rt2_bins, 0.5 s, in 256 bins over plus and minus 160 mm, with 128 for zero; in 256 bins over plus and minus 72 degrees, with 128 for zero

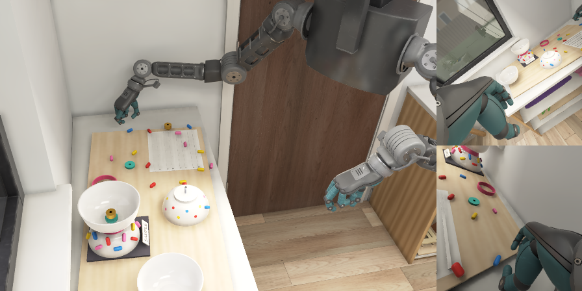R 408 -705 53, 0 0 -100, 100 -9 0, 21, tips 16 22 107, 17 72 108, 7 43 74, -10 40 66. L 517 242 313, 0 0 -100, -77 64 0, 40, tips 15 -19 125, 23 -74 125, 6 -74 125, -10 -40 66. Base. Camera 1408 492 1183, -62 -46 -63, -62 78 4

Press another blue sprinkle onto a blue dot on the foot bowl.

0 127 125 121 128 126 127 199 128 128 128 128 128 128 128 128 128 128 128 128 128 128 128 128 128 128 149 128 128 128 128 128 128 128 128 128 128 128 128 128 128 128
